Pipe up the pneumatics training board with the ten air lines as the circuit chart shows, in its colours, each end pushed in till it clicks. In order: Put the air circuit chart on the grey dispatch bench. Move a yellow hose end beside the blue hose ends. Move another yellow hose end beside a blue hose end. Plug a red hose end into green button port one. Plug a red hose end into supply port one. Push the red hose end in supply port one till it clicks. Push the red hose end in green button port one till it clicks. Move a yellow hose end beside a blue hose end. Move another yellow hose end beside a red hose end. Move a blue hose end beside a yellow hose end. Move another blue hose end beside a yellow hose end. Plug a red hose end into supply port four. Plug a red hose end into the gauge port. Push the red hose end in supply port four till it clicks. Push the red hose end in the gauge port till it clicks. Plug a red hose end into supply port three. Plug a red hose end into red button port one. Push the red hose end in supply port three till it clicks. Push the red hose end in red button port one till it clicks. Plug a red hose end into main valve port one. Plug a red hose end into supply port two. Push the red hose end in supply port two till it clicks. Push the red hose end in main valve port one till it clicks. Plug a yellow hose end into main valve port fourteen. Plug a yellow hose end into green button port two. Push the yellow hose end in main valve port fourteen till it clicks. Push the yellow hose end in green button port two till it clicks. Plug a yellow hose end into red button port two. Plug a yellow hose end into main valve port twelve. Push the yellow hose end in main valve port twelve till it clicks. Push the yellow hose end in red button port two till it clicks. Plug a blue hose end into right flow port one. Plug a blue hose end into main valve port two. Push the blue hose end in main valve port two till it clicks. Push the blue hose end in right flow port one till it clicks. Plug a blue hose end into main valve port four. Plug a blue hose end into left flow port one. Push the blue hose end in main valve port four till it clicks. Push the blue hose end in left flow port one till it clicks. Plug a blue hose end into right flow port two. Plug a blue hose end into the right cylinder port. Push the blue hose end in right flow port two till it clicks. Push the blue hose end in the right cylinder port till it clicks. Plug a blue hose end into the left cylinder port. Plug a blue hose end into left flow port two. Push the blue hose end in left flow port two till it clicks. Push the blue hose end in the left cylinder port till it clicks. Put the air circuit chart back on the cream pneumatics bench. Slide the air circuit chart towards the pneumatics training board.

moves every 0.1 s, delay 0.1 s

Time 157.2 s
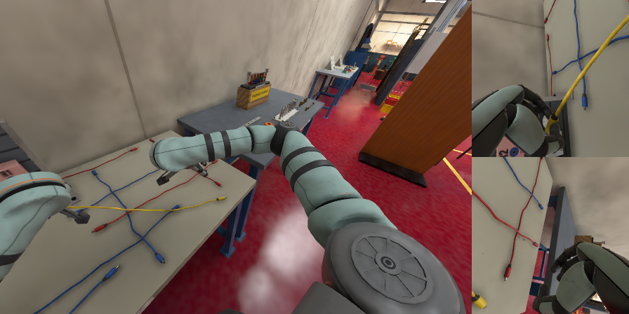C539 R486598351556582514477500597012t515522590i514557591m505536562e540553339 L390605310445582483530501405003t515472590i516452592m506462552e404596230 E462531

hold
hold
hold
hold
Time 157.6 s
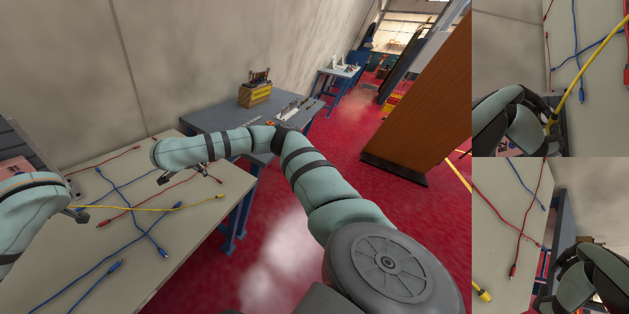C539 R486598351556582513477500597012t515522590i514557591m505536562e540553337 L390605309445582483530500405003t515472590i516452592m506462552e404596228 E462531

hold
hold
hold
hold
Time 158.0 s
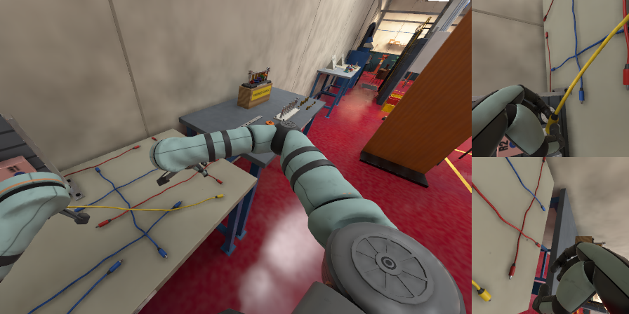C539 R486598351556582514477500597012t515522590i514557591m505536562e540552338 L390605309445582483530500405003t515472590i516452592m506462552e404596229 E462531

hold
hold
R501493498e497482498 L501492498e507500502
R501484498e495457494 L501484498e516497502
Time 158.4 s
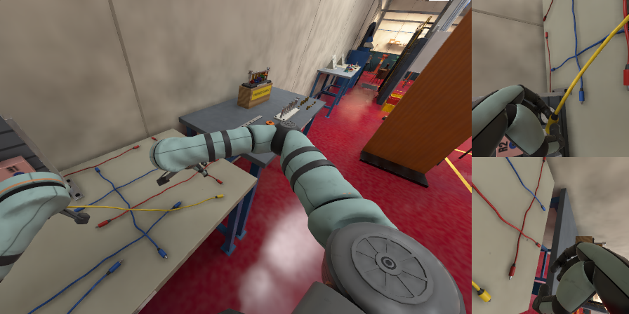C539 R486598350556582513477500597012t515522590i514557591m505536562e540549338 L390604309445582483530500405003t515472590i516452592m506462552e406597229 E462531

R500476497501500501500e495447490 L501476498501500501500e520489502
R501471497e495449488 L501472498e521484502
R501471498e495454488 L501472498e520482503
R500475499e496464490 L501476499e516481502
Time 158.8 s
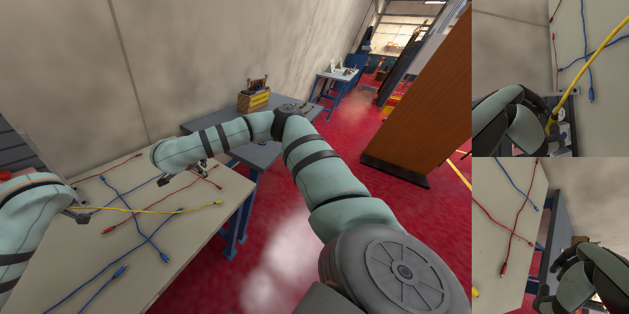C537 R483597354556582514477499597012t515522590i514557591m505536562e534535337 L387603313445582484530501405003t515472590i516452592m506462552e412601234 E462531

R499480500e496472492 L500481500e513481501
R499482500e496474492 L500482500e514482501
R500482499e496473492 L500482499500500500500e515482501
R501484499499500500500e495474492 L500484499e516483501
